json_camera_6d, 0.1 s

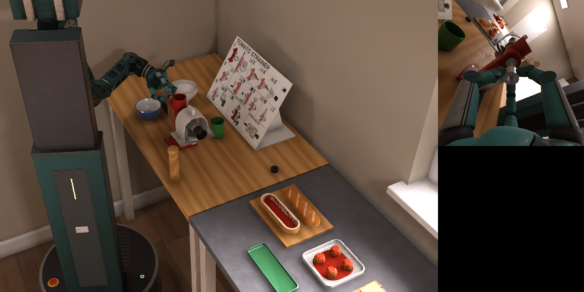R -202 -205 2317, 46 59 -66, -80 -4 -60, 20, tips 0 -18 152, 16 9 151, -16 9 151. Base. Camera 2335, 0 -78 -63
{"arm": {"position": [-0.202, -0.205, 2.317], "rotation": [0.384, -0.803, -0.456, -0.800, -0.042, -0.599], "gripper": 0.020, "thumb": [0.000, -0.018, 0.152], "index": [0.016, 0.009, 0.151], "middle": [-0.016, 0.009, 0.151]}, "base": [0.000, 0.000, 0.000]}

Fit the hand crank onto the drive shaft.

{"arm": {"position": [-0.195, -0.198, 2.309], "rotation": [0.383, -0.808, -0.448, -0.796, -0.043, -0.603], "gripper": 0.005, "thumb": [0.000, -0.001, 0.143], "index": [-0.005, -0.004, 0.138], "middle": [0.005, -0.004, 0.138]}, "base": [0.000, 0.000, -0.001]}
